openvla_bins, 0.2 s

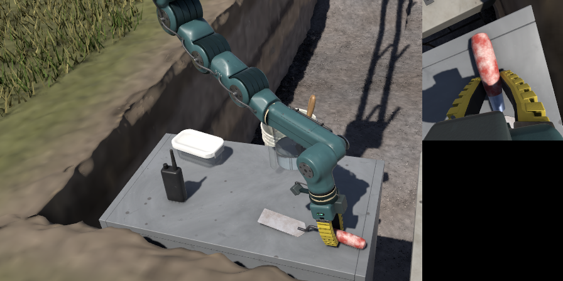R 312 244 1200, 31 83 47, -47 56 -68, 23. Base. Camera 938, -13 -81 -57

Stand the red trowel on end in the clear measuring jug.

128 124 126 126 130 128 43 128 128 128
